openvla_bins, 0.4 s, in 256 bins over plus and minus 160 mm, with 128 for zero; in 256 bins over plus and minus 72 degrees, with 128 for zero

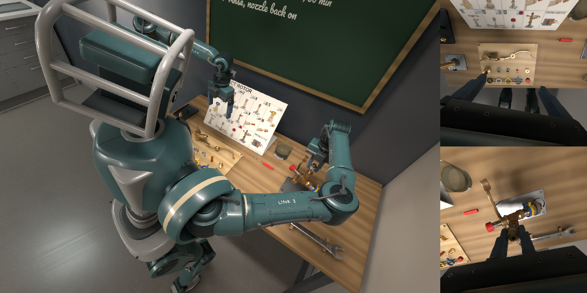R 382 84 845, -6 67 74, 77 50 -39, 23. L -4 -166 902, -7 68 73, 65 59 -48, 110. Base. Camera 850, 7 -68 -73

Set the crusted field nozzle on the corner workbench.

72 123 117 128 128 127 1 128 128 128 128 128 128 255 128 128 128
